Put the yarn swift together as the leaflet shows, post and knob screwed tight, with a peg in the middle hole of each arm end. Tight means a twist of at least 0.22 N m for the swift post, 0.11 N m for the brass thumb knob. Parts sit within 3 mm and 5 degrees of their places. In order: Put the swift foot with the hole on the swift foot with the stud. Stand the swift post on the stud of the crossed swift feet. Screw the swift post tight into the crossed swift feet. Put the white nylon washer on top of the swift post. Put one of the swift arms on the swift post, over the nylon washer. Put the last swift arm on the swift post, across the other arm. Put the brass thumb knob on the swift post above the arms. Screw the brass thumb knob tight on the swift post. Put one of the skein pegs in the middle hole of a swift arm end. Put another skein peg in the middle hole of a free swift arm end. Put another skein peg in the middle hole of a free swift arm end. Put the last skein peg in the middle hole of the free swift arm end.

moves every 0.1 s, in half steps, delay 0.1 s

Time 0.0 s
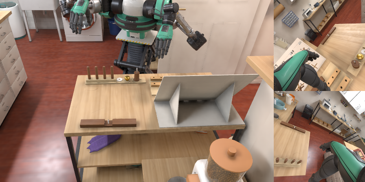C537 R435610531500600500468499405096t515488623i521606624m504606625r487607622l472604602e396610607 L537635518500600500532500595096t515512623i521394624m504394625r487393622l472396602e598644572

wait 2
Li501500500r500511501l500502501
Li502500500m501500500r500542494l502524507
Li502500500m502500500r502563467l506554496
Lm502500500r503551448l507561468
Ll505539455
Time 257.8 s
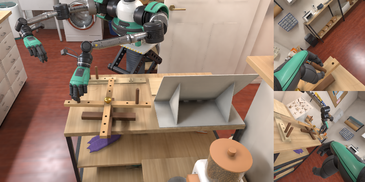C537 R375652519522594474562466430044t515517625i524577625m506577625r490540566l479539559e380620622 L438659448496600495518506598015t515469624i524439625m506439625r490459562l478460556e524605506

Ll500501502
Lr500500502l500500502
Lt500501500
Lr500500502l501500501
L500484500
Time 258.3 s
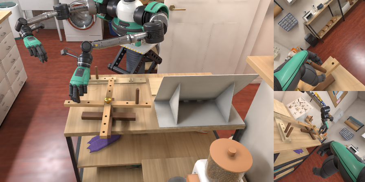C537 R375652519522594474562466430044t515517625i524577625m506577625r490540566l479539559e380620622 L438659448496600495518506598031t515476624i524430625m506430625r490460565l478460559e524605506

L500460500
L501432501
L501410501e499462507
L503416523
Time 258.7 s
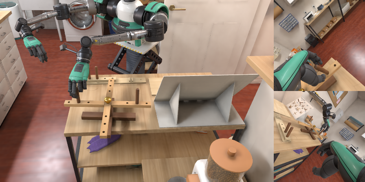C537 R375652519522594474562466430044t515517625i524577625m506577625r490540566l479539559e380620622 L438651448496600495518506598032t515476624i524430625m506430625r490459566l479461560e525602507

L505442555501500499500
L510474579
L512504592501502499500
L513522599504502499500e531494499
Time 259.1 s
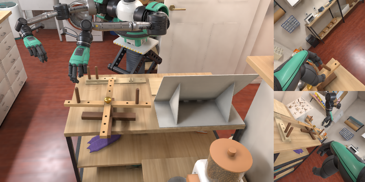C537 R375652519522594474562466430044t515517625i524577625m506577625r490540566l479539559e380620622 L439638458496600495519506598032t515476624i524430625m506430625r490459566l479461560e529596507

L512526600506502497500e521492501
L512526600e516494501
L513528602504502499500
L513526602506502497500
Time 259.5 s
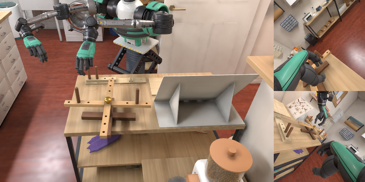C537 R375652519522594474562466430044t515517625i524577625m506577625r490540566l479539559e380620622 L442643479497600496520504598032t515476624i524430625m506430625r490459566l479461560e534594507

L512526600504502496500
L510526602503502497500e492498500
L510526602504502499500e484496502
L512526600506502497500e479496502
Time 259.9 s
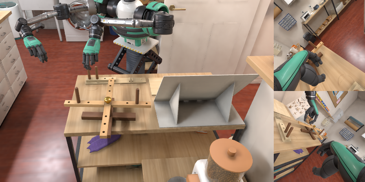C537 R375652519522594474562466430044t515517625i524577625m506577625r490540566l479539559e380620622 L445648501498600498522503598032t515476624i524430625m506430625r490459566l479461560e534595507

L512528597e469498503
L510532576503502497500
L505540541
L500532514
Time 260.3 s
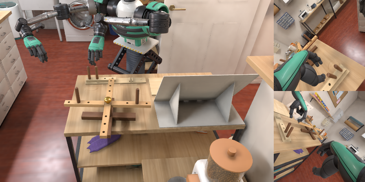C537 R375653519522594474562466430044t515517625i524577625m506577625r490540566l479539559e380620622 L447654521500600500523500597032t515476624i524430625m506430625r490459566l479461560e529594508

L501516504
L501504501
hold
hold
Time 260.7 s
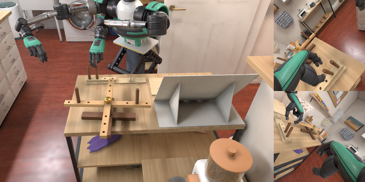C537 R375652519522594474562466430044t515517625i524577625m506577625r490540566l479539559e380620622 L448659523500600500523500597032t515476624i524430625m506430625r490459566l479461560e528596507

L500522500
L500548500
L501562501e490520496
L500562500
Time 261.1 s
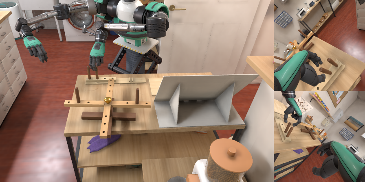C537 R375652519522594474562466430044t515517625i524577625m506577625r490540566l479539559e380620622 L447667523500600501523499597032t515476624i524430625m506430625r490459566l479461560e526600507

L500552500
L501538501
L501520501
hold
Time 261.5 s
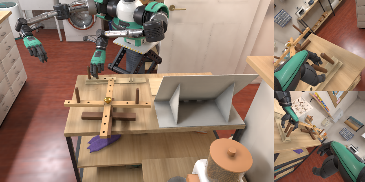C537 R375652519522594474562466430044t515517625i524577625m506577625r490540566l479539559e380620622 L447676523500600501523499597032t515476624i524430625m506430625r490459566l479461560e524603507

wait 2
Lt500494500i500505500m500506500
Lt500489500i500511500m500512500
Lt500496499i500501499m500502499r500500499
Lt501492498i500504499m500504498r500500498l500500498
